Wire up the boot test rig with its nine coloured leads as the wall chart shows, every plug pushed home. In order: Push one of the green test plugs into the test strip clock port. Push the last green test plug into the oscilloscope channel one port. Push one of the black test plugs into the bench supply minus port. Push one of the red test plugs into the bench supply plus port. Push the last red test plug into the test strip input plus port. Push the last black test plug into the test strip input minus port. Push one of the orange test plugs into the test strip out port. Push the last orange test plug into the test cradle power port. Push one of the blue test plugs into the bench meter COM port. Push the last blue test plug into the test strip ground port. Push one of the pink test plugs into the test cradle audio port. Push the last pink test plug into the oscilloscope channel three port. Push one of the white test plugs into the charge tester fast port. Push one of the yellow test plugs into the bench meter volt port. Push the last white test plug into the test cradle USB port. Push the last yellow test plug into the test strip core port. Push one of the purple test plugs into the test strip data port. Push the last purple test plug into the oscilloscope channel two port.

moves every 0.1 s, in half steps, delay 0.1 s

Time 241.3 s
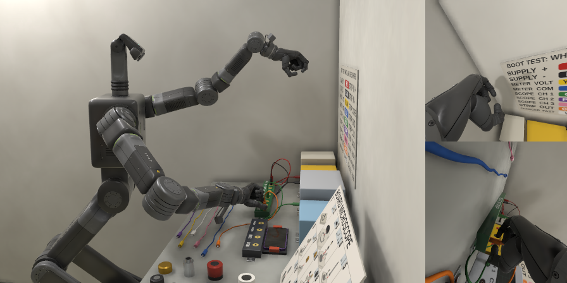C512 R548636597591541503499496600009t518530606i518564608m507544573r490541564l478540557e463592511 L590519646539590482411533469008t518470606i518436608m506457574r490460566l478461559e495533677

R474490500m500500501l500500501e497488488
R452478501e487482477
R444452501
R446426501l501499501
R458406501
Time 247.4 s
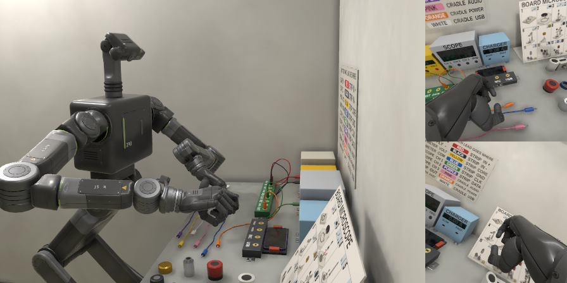C512 R508600486564576512577438486009t518530606i518564608m507544574r490541566l479539560e383567475 L496621552490588453401495510008t518470606i518436608m506457574r490460566l478461559e495604650

R500496477518510502500 L501560497
R500498483516508502500 L506546500498500501500
R501498491 L505524502
L503508503
hold
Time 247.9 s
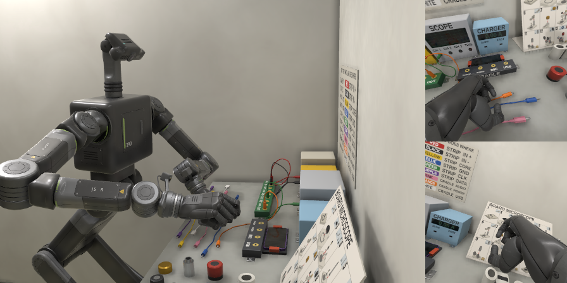C512 R508600480563575520577443471009t518530606i518564608m507544574r490541566l479539560e383565474 L495636551489587452401493511008t518470606i518436608m506457574r490460566l478461559e489610653

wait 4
L501498504
hold
hold
hold
L505506490501500502500
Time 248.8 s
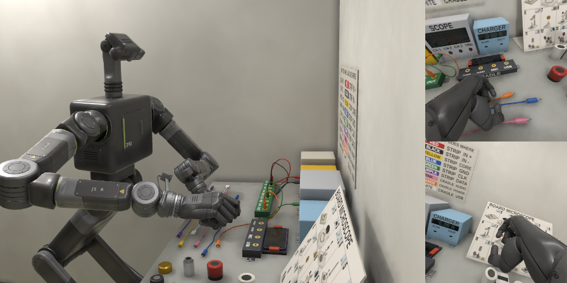C512 R508600480563575519577443471009t518530606i518564608m507544574r490541566l479539560e383565475 L496636551489587452401493511008t518470606i518436608m506457574r490460566l478461559e489610654

L510514477501500504500
L514518469500500504500
L513520467500500504500
L513526472e501496476
L510528481e500498483
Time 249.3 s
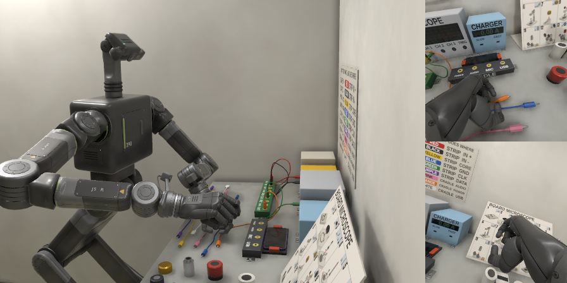C512 R508600480563575519577443471009t518530606i518564608m507544574r490541566l479539560e383565475 L498641545486587453401490511008t518470606i518436608m506457574r490460566l478461559e488610649

L505526492500500500500
L499520498
L504512500498500494500
L511504502498500490500
L518502502498500490500
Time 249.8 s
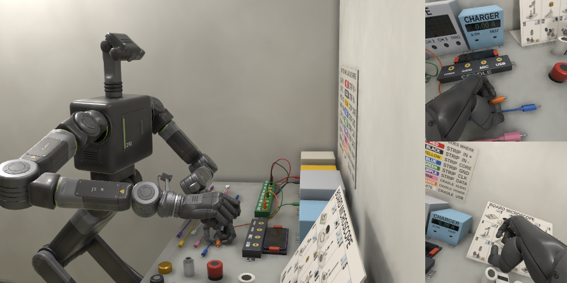C512 R508600480563575519577443471009t518530606i518564608m507544574r490541566l479539560e383565474 L500647542487587453401491511008t518470606i518436608m506457574r490460566l478461559e488611647

L517502500500500494500
L511502500
Li500499500
hold
hold
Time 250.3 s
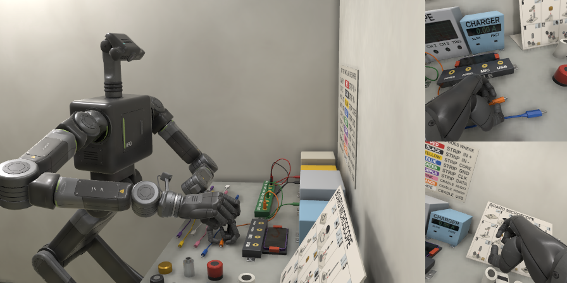C512 R508600480563575519577443471009t518530606i518564608m507544574r490541566l479539560e383565474 L503647542491588452401496511008t518470606i518438607m506457574r490460566l478461559e488611647

hold
Li499498501
L501502502
L501506502
L501508502i499498502
L499508503
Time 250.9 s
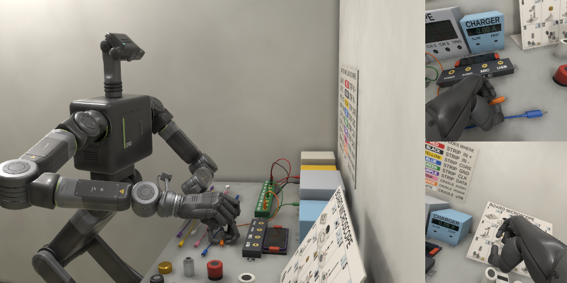C512 R508600480563575519577443471009t518530606i518564608m507544574r490541566l479539560e383565474 L503648542492587452401496511008t518470606i518438606m506457574r490460566l478461559e488611647

Lt500495501i500503502
Lt500495500
L499510503i500503501
Li500504501
Lt499498500i500504501
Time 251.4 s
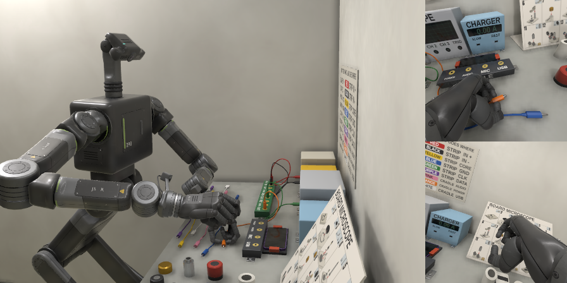C512 R508600480563575519577443471009t518530606i518564608m507544574r490541566l479539560e383565475 L504648542492587452401497511002t518466606i518440607m506457574r490460566l478461559e488611647

Lt500503500i500499501
Lt500495497i501505498m500500499r500500499l501500499
Lt501488493i502511494m500500497r500500497l501500497
L497510503t502483491i503515492
L497510503t501485492i502513493m500500497r500500497
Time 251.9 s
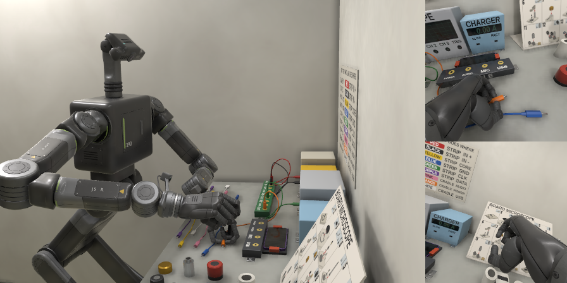C512 R508600480563575519577443471009t518530606i518564608m507544574r490541566l479539560e383565474 L503648542492587452401497511000t518464605i519442606m506457572r490460564l479461557e488611647

Lm500500497r500500497l501499497
Lm500500497
Li500514493m500500497r500500497
Lm500500497r500500497l500500498
L501498502500500500500
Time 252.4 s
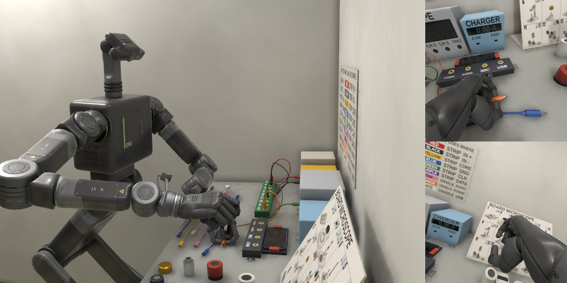C512 R508600480563575519577443471009t518530606i518564608m507544574r490541566l479539560e383565474 L503648542491587452401496511000t518463605i521442606m506457568r490460560l479460554e488611647

L501490502t501486492i500515492m500500497r500499497l500500498
L499474503
L499452503499502498500t502487493i500513493m500499498l500499499
L500436504502506495500t502491496i500509496m500499498r499499499l500499499
L503436507506512487500t501494497i499507497e530472495
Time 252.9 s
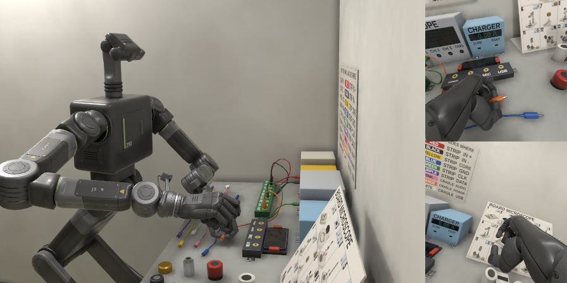C512 R508600480563575519577443471009t518530606i518564608m507544574r490541566l479539560e383565474 L503641542492588453401497512000t517463605i521443607m506456564r490459557l479460552e489610647

L509444512510516481500m500499499r499499499l500499499e534466500
L512458515512520476500r500499499
L512466515513524473500r500498499
L510474515513524473500
L510478515513524473500
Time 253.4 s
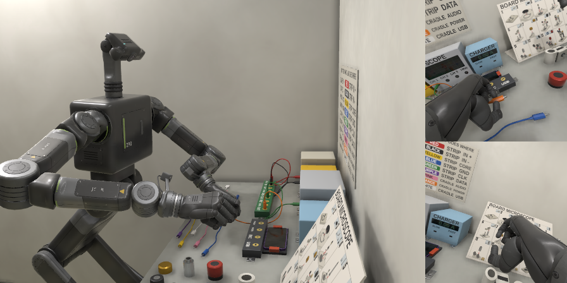C512 R508600480563575519577443471009t518530606i518564608m507544574r490541566l479539560e383565474 L506629545503593463406515530000t517464606i518443607m506455563r490457556l478458551e497602648

L510482515513524473500
L510486515511524474500
L508488516511524474500
L510488515513522473500e523470515
L510488515513522473500
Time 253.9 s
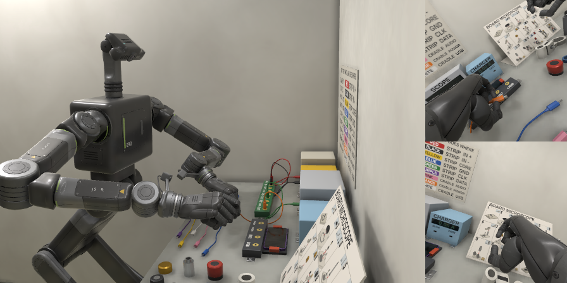C512 R508600480563575519577443471009t518530606i518564608m507544574r490541566l479539560e383565474 L510626549519594472421532552000t517464606i518443607m506455563r490457556l478458550e502596652

L512490515514524475500
L510492515514524475500
L513492517511524474500
L515492516511524474500
L515494516513524473500
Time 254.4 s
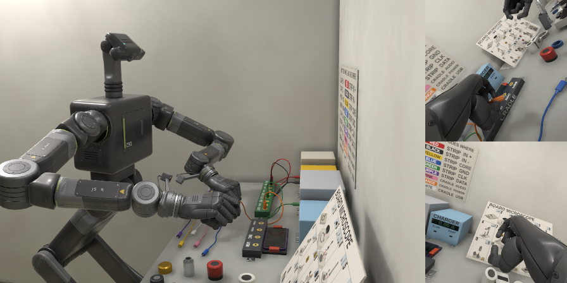C512 R508600480563575519577443471009t518530606i518564608m507544574r490541566l479539560e383565474 L514624553536591477443541572000t517464606i518443607m506455563r490457556l478458550e507589657

L514496514513522473500t500493497
L517496515511522474500e514470518
L517496515511524474500
L518496514513524473500
L518498514513524473500
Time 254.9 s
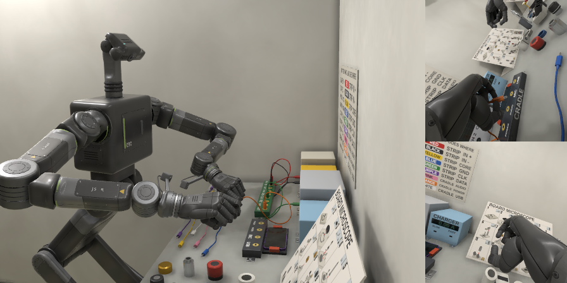C512 R508600480563575519577443471009t518530606i518564608m507544574r490541566l479539560e383565474 L519622557553582478471542586000t516464606i518443607m506455563r490457556l478458550e510581663

L518498514511522474500
L518500514511522474500
L520502514513524473500
L522500513513524473500
L522502513514522475500
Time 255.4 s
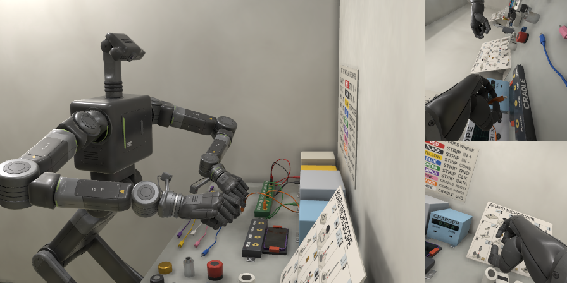C512 R508600480563575519577443471009t518530606i518564608m507544574r490541566l479539560e383565474 L525622560567570475501534594000t516464606i518443607m506455563r490457556l478458550e512575668

L522502513514522475500t500493497i502508496e507472512
L523502515511524474500e505474513
L523502515511524474500
L523502515513524473500
L525504514513522473500
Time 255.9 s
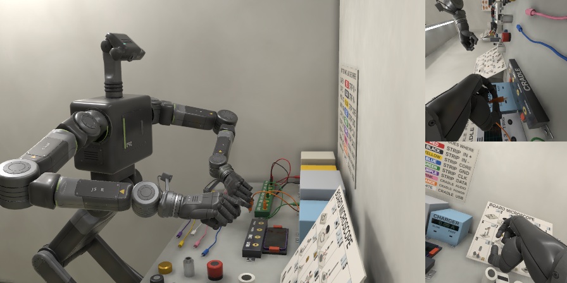C512 R508600480563575519577443471009t518530606i518564608m507544574r490541566l479539560e383565474 L532623562576556467528518594000t515465606i520443607m506455563r490457556l478458550e514569672

L524508512512522476500
L523516510511520479500
L523524508508518482500
L517532506506512487500
L512532504
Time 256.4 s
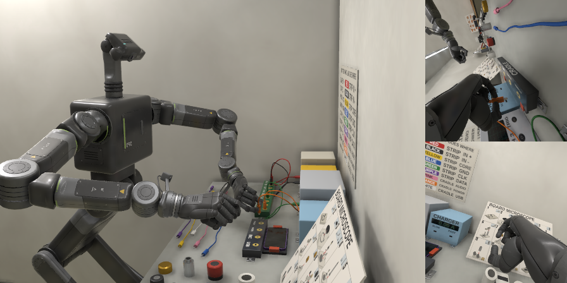C512 R508600480563575519577443471009t518530606i518564608m507544574r490541566l479539560e383565474 L538627564579544457547501588000t515465606i520443607m506455563r490457556l478458550e513568675

L507522502
L503508501500500500500
L499500503
L499498503t501493496i500506496
hold
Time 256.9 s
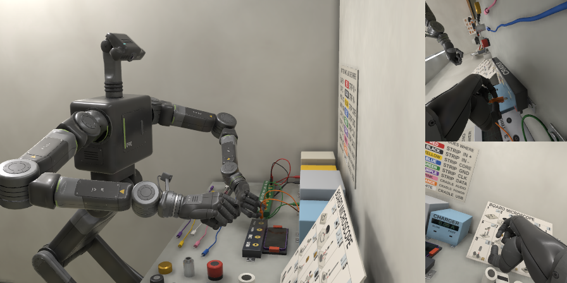C512 R508600480563575519577443471009t518530606i518564608m507544574r490541566l479539560e383565474 L539632564579543457548500588000t515465606i520443607m506455563r490457556l478458550e512572675

hold
hold
L498498501493500503500
L498498501486500508500
L497502503483500511500t501492496i501508496
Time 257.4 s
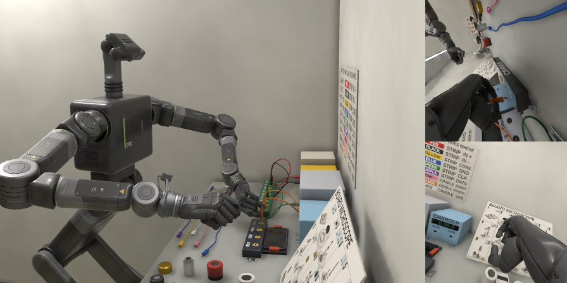C512 R508600480563575519577443471009t518530606i518564608m507544574r490541566l479539560e383565474 L539632564579543456548504588000t515465606i519443607m506455563r490457556l478458550e511574676

L497500503483500511500i501507497
Li501508496
L501500502496500501500i501507497
L500502500t501493496
L498504501
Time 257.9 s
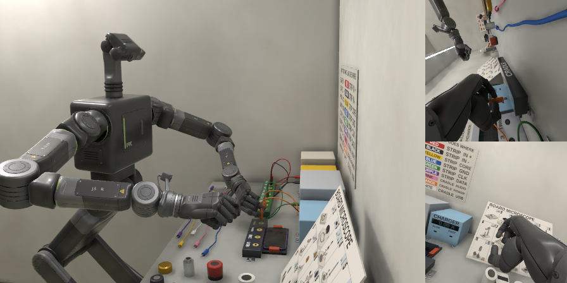C512 R508600480563575519577443471009t518530606i518564608m507544574r490541566l479539560e383565474 L539632564576543452547515587000t514464606i519443607m506455563r490457556l478458550e506583680

L499504503
L499504503
L499506503
L499506503e501500497
Le502496499
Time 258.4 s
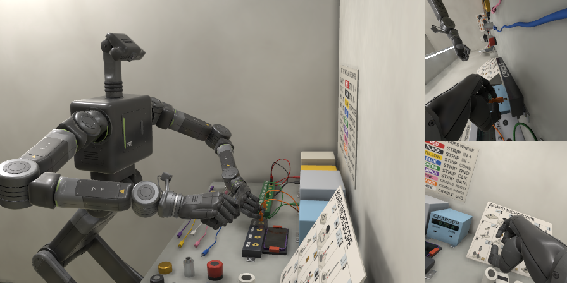C512 R508600480563575519577443471009t518530606i518564608m507544574r490541566l479539560e383565474 L539634564576543452547515587000t514465606i519443607m506455563r490457556l478458550e505585680

Lt502492496i502507496
Lt502490495i502509495
Lt502488494i502511494
Lt503486492i502512492
L500502504t503485491i502514491
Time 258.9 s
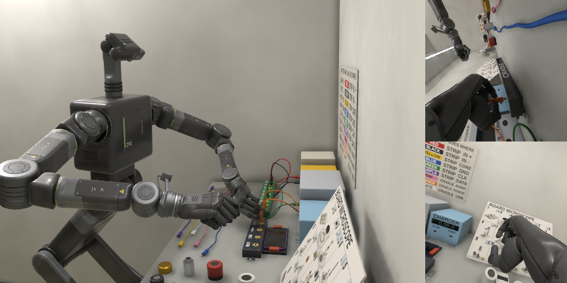C512 R508600480563575519577443471009t518530606i518564608m507544574r490541566l479539560e383565474 L539634564576543451547515587000t514464606i519443607m506455563r490457556l478458550e506585680

L500506504t504484491i503515491
L500508504
L500512506
L500512506
L501514508
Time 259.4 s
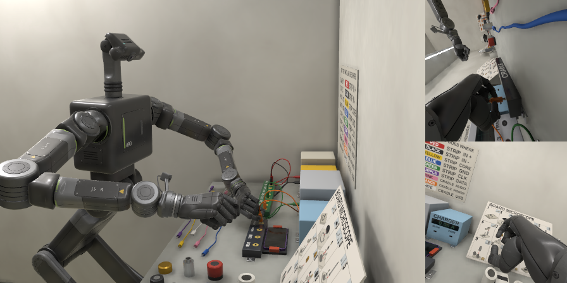C512 R508600480563575519577443471009t518530606i518564608m507544574r490541566l479539560e383565474 L539635564576543451547515587000t513463605i519443607m506455563r490457556l478458550e505586680

R501498502 L503516507
L503516507
L501516508
L501516508
Lt507485491
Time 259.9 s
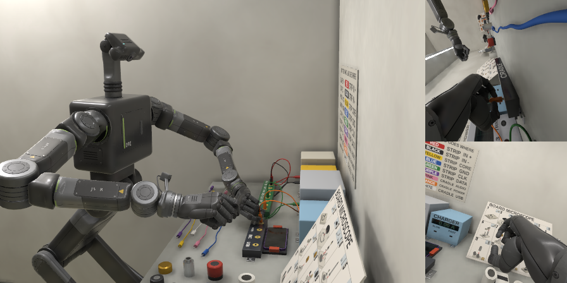C512 R508600480563575519577443471009t518530606i518564608m507544574r490541566l479539560e383565474 L539636564576543451547516587000t512463605i519443607m506455563r490457556l478458550e504588680

hold
hold
L503516507
hold
L505516509
